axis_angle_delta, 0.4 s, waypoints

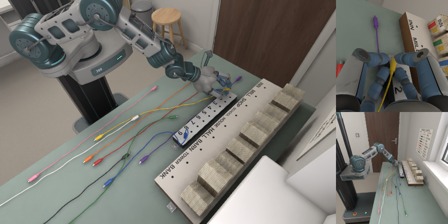R 601 298 786, 51 62 -59, 73 -68 -9, 24, tips 0 -21 157, 21 0 157, 0 21 157, -20 0 158. Camera 841 -270 1404, -43 41 -80, 74 68 -5

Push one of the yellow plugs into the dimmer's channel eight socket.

position: 0.1 -0.4 -0.4; rotation: 0.85 -0.19 0.50 11.2; gripper: 2.1; thumb: 0.0 0.1 0.0; index: -0.1 0.0 0.0; middle: 0.0 -0.1 0.1; ring: 0.1 0.0 0.0
